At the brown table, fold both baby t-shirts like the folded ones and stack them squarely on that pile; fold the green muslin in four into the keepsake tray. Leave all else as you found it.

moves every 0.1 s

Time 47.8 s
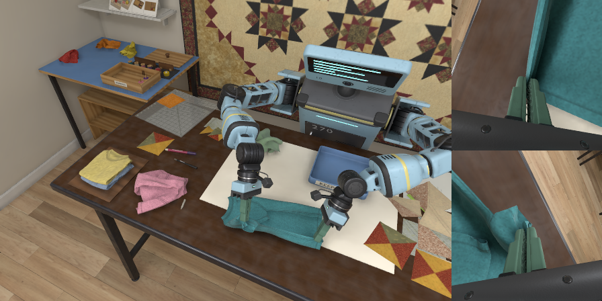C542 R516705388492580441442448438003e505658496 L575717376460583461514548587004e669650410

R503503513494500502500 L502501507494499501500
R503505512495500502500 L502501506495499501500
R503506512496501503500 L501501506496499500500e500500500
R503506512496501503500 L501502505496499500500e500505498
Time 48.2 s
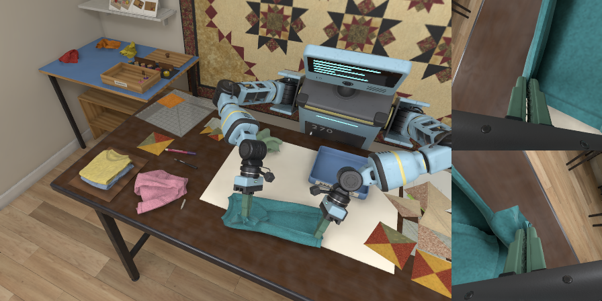C542 R517707394489575434443441443003e500658503 L575717379459579454512555583004e670649411

R503507512496501503500 L502503504496498500500e500505498
R503508511497501502500 L502503504496499500500e499503499
R503507510498501502500 L501502504496499500500
R502507510498501502500 L501502503
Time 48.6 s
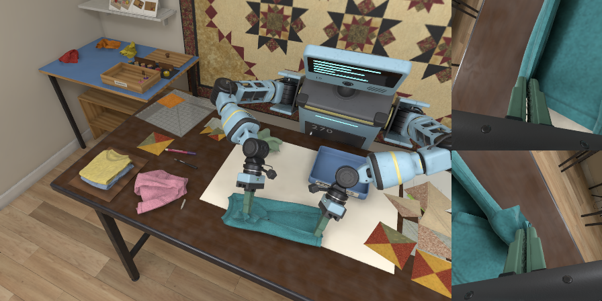C542 R519710399485571431445436446003e498659507 L576719381460576448511560580004e669650410

R502506508498500502500 L501502502498500499500
R501504505
hold
L500500500
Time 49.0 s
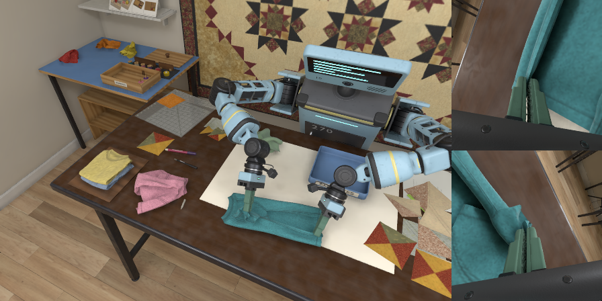C542 R519712401484569430446435447003e496660509 L576719382461575447511561579004e669650411

hold
hold
R501500502498501500500 L500501500499499500500
R501501504497502500500
R501502505496502500500 L501501501498500500500
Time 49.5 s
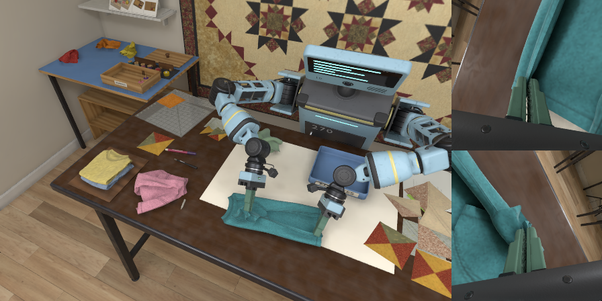C542 R519712402484568428445433450003e496660510 L576720382461575446511562578004e668650411

R502501506495502499500 L501501501
R502502507495502499500e496504507 L501502501498499500500
R502503508495502499500e497503506 L500502501498499500500
R502504508496502499500 L500502501498499500500
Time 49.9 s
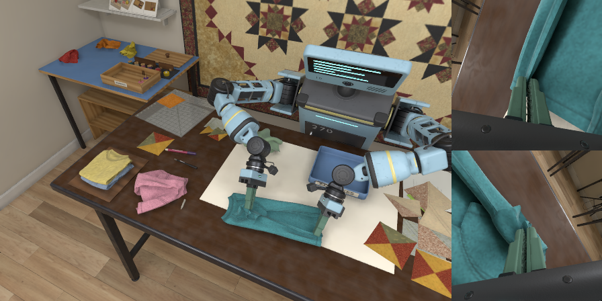C542 R520713405482563424442431456003e494662513 L576720382462573444510564576004e668650411

R503504509497501499500 L501501501498499500500
R503504508497501499500 L501501501498499499500
R502504507497502499500 L500501501498499499500
R502505507 L500501501498500499500
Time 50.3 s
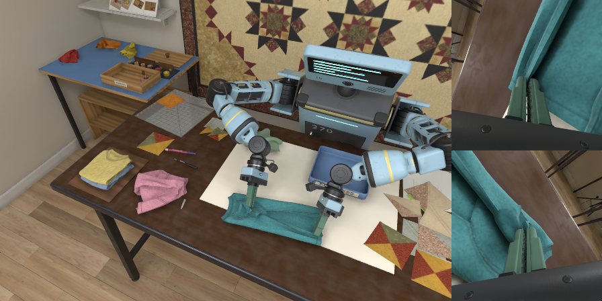C542 R522715409482560422440430461003e492665516 L577721383463572441510566574004e667650411

R502505507499501500500 L500501501498500499500
R502505506 L500500500
R501504505 L500500500499499499500
hold
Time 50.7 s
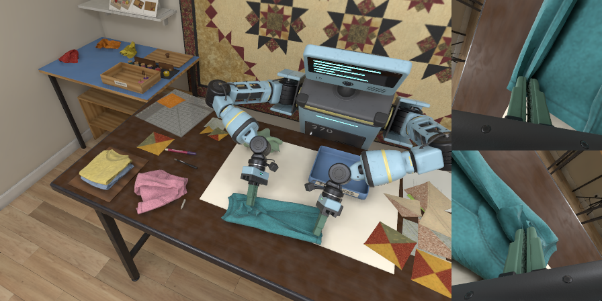C542 R522717411481559421440430462003e491667517 L577721383464571439510568573004e665650411

R500501501
hold
hold
R499497497 L500499499
R497494493501499501500 L500498498
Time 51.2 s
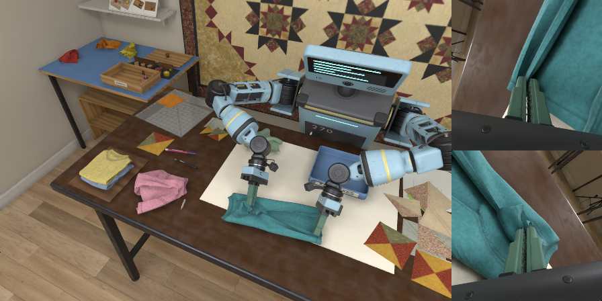C542 R522717411481559421440430462003e491667517 L577721383465571439510568573004e665650411

R497493491502499501500 L499497497
R497494490502499501500 L499497497
R497496490502499501500 L500498497
R497498490502499500500 L500499498
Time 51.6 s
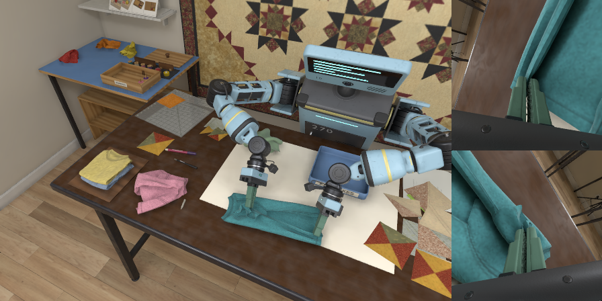C542 R521714407482561423442430458003e493664514 L576720382465571439510568573004e666650411

R497499491502500499500e505492492 L500500498
R497499492502500499500e504493494
R499499494502500500500 L500501499
R499500496
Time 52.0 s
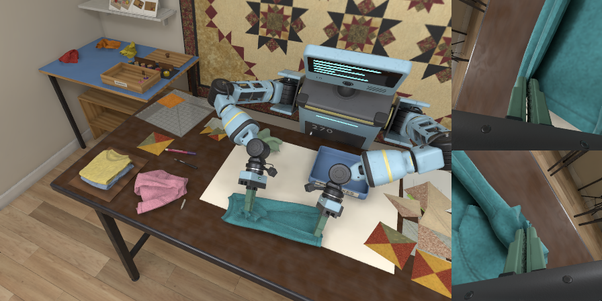C542 R520714403483564425441432456003e495662511 L576720381465571439510568573004e666650411

R499500497501500500500
hold
hold
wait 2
R500500500500500500519 L500501501500500500512
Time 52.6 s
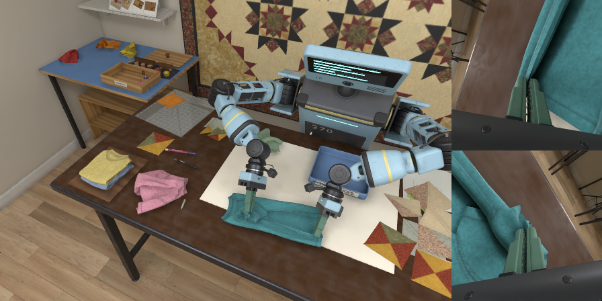C542 R520714402483564425441433455003e495662510 L576720381465571439510568573004e666650411

hold
hold
hold
hold
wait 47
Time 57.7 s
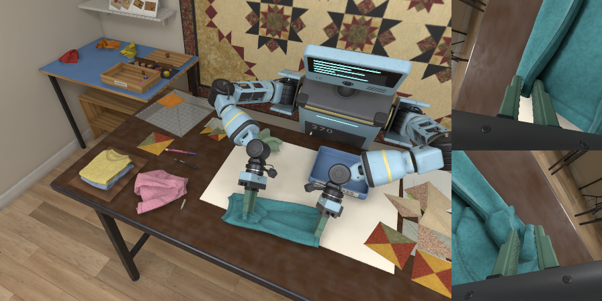C542 R520714402483564425441433455022e495662510 L576720381465571439510568573016e665650411

R501499503501500500504 L501499503501500500500
R502499507503500499500 L502499508503500499500
R503497511505500499506 L504498512505500497500
R503496513507500498500 L504498514507500495500
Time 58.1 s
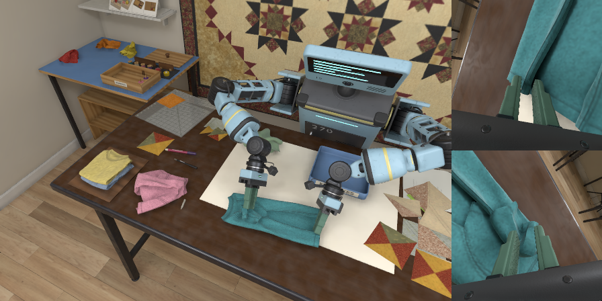C542 R521713406484569429440436452028e495660512 L577719385467575443512563577016e666649411

R503495513508500498508 L504497515510500493503
R504493512509500497500 L504495515511500492500e496491505
R503491510510500497500 L503492514512500491504
R502489508510500497500 L500488515512500492500
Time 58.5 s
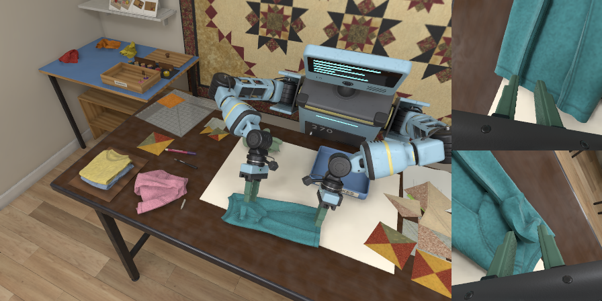C542 R522710411486578440438446443030e496656513 L578716392476587458518547586022e665646413

R502489505511500497500 L496485515512500492504
R502489503511500497500e509487491 L494484514512500491500
R501491502509500498500 L494487511509500493500
L497494505504500497500
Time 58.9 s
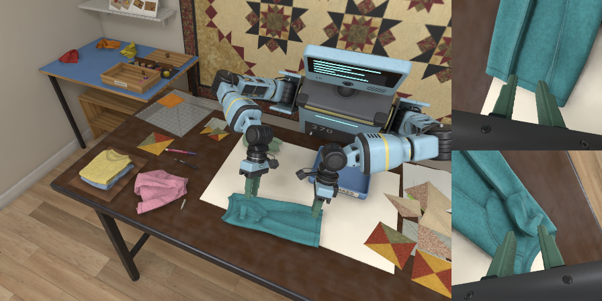C542 R522706412489587451436456436030e499651510 L576710397485595471522531592026e660645415

hold
L500500500
hold
R500500498502498500500
R499501494506494501500
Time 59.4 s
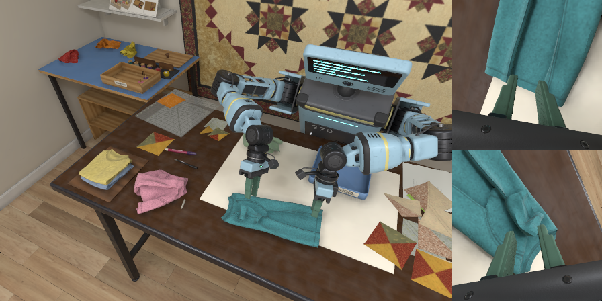C542 R522706412489587452437457435030e499651509 L576710397485595472522531592026e659645415

R498502491510492502503
R498503489512491502500
R498504488513489501504
R498505488513488501500
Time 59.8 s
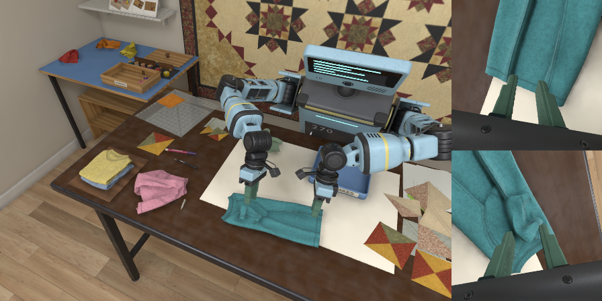C542 R521707407492594466449468421034e504652500 L576710397485595472522531592026e659645415

R498506488512488500500
R498506488511489500500
R498507490511490500500
R499508492509491500500
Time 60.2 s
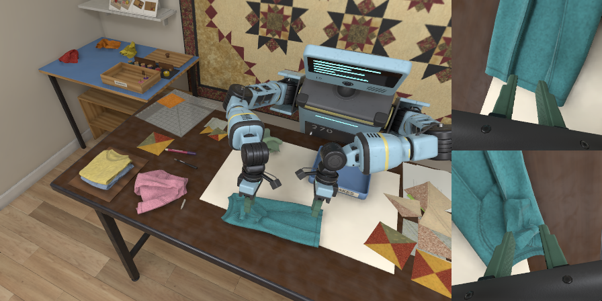C542 R520710402496598483464483408034e513656488 L576710397485595472522531592026e659645415

R499509493507493499503
R499509495505495499500
R500509497503496500500
R499510499502497500500
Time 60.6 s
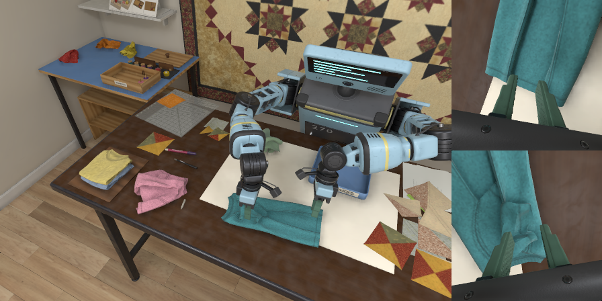C542 R520714400498600491472491404037e518660482 L576710397485595472522531592026e659645415

R499511499502498500500
R500511498502498500500
R500511498
R499511499501499500500
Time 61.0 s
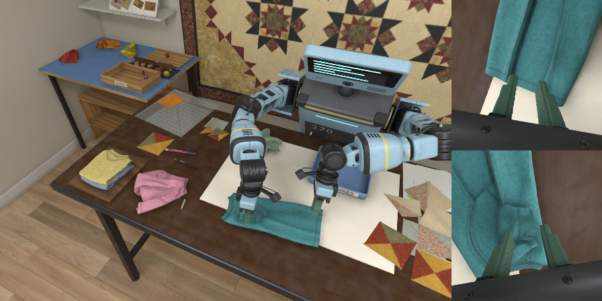C542 R520719399499600494475494403037e519663480 L576710397485595472522531592026e659645415

R500510500
R500509500
R500506500
hold
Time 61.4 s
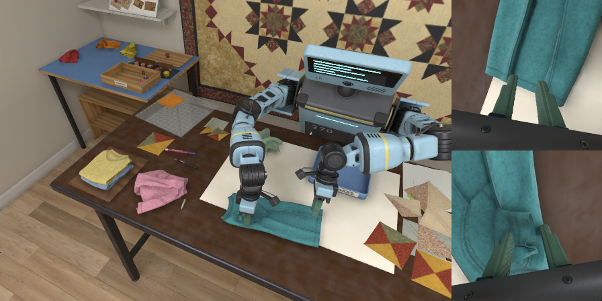C542 R520723399499600495475494403037e519665480 L576710397485595472522531592026e659645415

hold
hold
R500500500500500500493
R500500501500500500488
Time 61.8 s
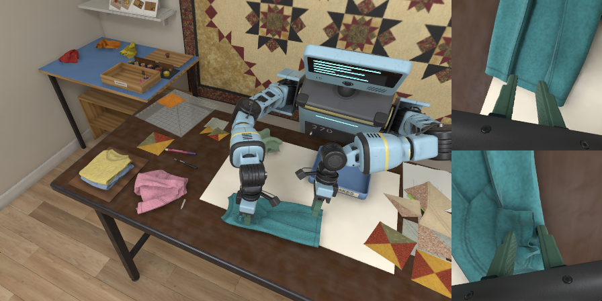C542 R520723400499600495475494403025e519665480 L576710397485595472522531592026e659645415

R500500502
R500500502500500500493
hold
R500500501500500500495
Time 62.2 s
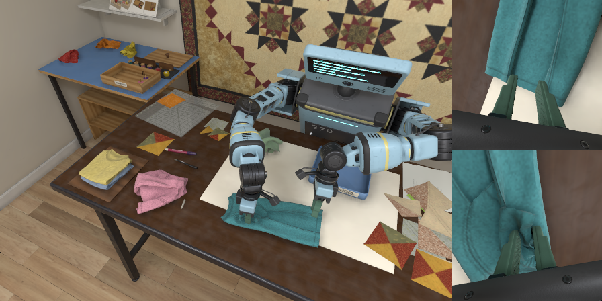C542 R520723400499600495475494403013e518665480 L576710397485595472522531592026e659645415

hold
R501500501500500500494
R501500502500500500494
R501500503
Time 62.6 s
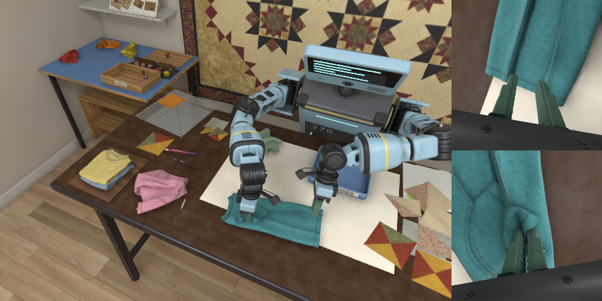C542 R520723401499600495475494403005e518665481 L576710397485595472522531592026e659645415

R500500502500500500495
hold
hold
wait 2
R501497500498500500500
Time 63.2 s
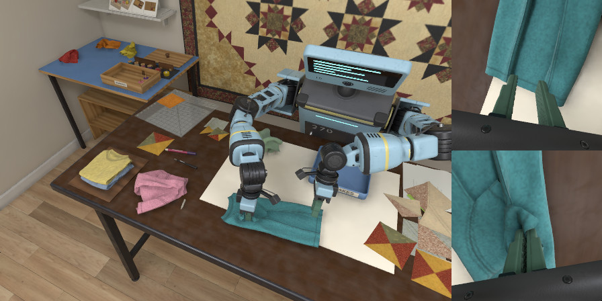C542 R520723401499600495475494403003e517664481 L576710397485595472522531592026e659645415

R501494500496500500500
R500491501495501501500 L500500500
R500491501494502502500
R501491501493502502500
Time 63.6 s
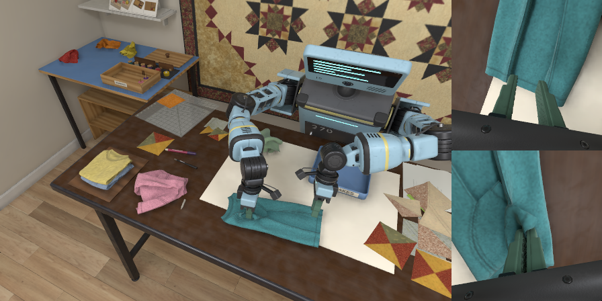C542 R521719402497599487474487404003e514662485 L576710397485595472522531592026e659645415

R501492501492502502500e490489514
R501492502491503502500
R501492503489505502500
R502493505487506503500
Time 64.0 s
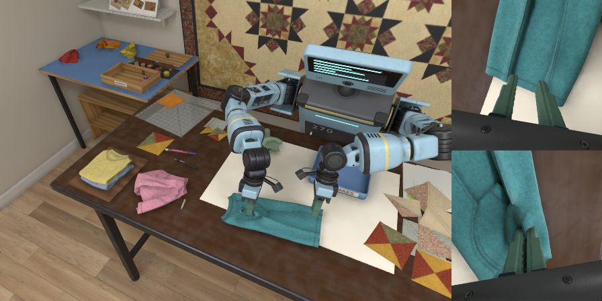C542 R521716403493596474470473409003e508657492 L576710397485595472522531592026e659645415

R504493508486507503500
R505495509485507502500
R506497509485508502500
R506500509486508503500
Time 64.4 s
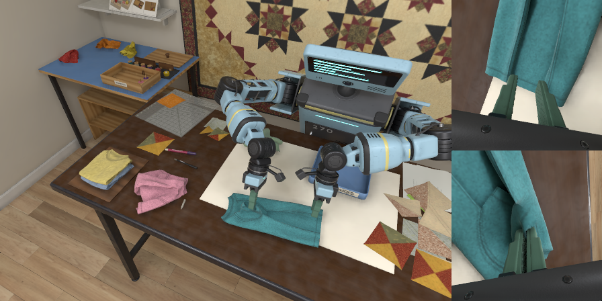C542 R523713406486588454461452421003e502654502 L576710397485595472522531592026e659645415

R505502510487508503500
R505504509488508502500
R505506509489508502500
R505506507491507501500e498501503
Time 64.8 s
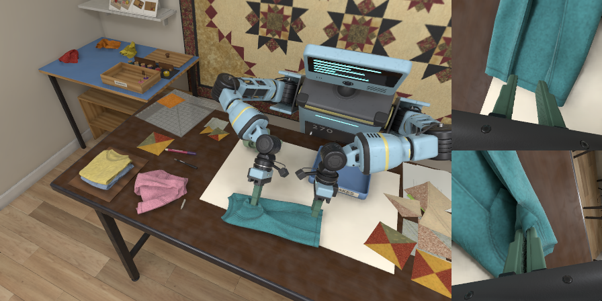C542 R526715411477577441455438436003e499654507 L576710397485595472522531592026e659645415

R503505506493506501500e499502501
R502505505495505501500e499503500
R502506504496504501500e500503498
R502505503497504501500
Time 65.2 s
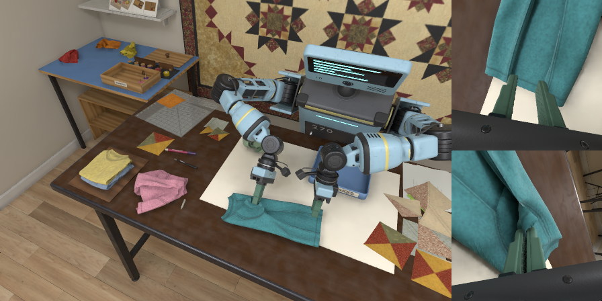C542 R527717413472572436451432445003e499655507 L576710397485595472522531592026e659645415

R502504502498503502500
R502504502499502502500
R501504501499502501500
hold
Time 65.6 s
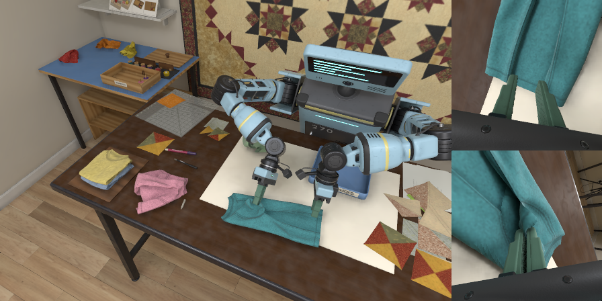C542 R528719414468569436450430449003e499656506 L576710397485595472522531592026e659645415

R500500500500501500500
hold
R500500500
R500500500500500500519
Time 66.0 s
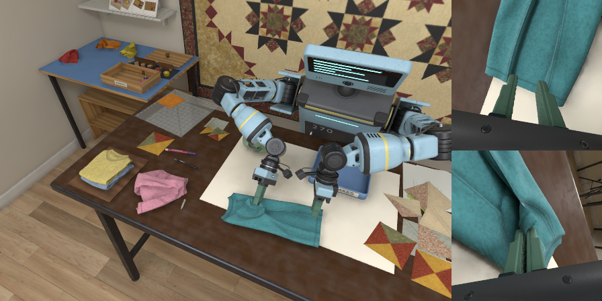C542 R528719414467569436450430449003e500656505 L576710397485595472522531592026e659645415

hold
hold
hold
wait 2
R500500501501500500500
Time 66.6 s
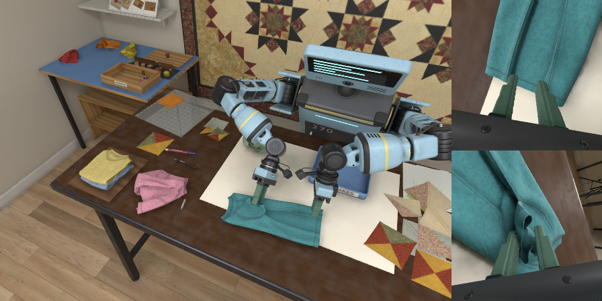C542 R528719414467569436450430449022e500656505 L576710397485595472522531592026e659645415

R502501506505500497503
R504502511510500494500
R505502513513500493500
R505502514514500493500
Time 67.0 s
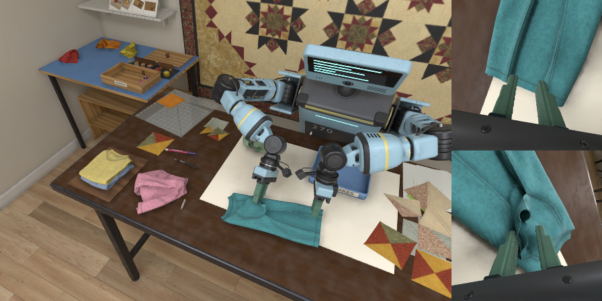C542 R529720418472579446446440441025e500654506 L576710397485595472522531592026e659645415

R506502515514500492500
R506500515513500492500e502493502
R506495515510499495500
R505490515506499497500
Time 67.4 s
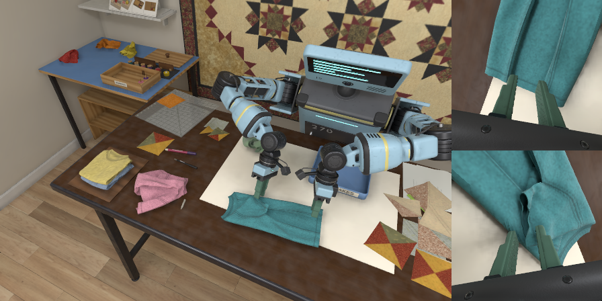C542 R532719424481590462441458431025e500651508 L576710397485595472522531592026e659645415

R505487512
R505483509501500500503
R506481506
R506482503
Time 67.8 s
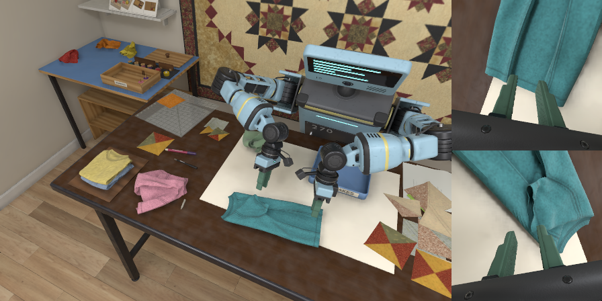C542 R534712429482591464441460430028e500648511 L576710397485595472522531592026e659645415

R504489502
hold
hold
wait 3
R500500499
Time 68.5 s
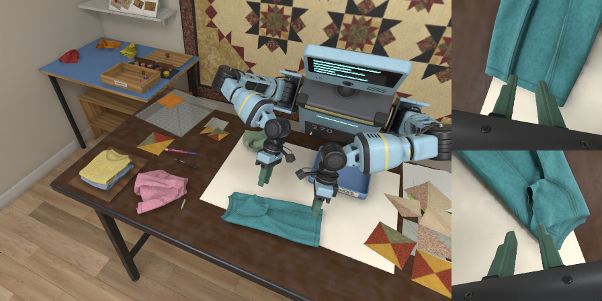C542 R535709429482591464441460430028e500647511 L576710397485595472522531592026e659645415

R501500499 L501500499 B500499500
R502500499 L502500499 B500498500
R503500499 L503500499 B500496500
R504500498 L504500498 B500495500
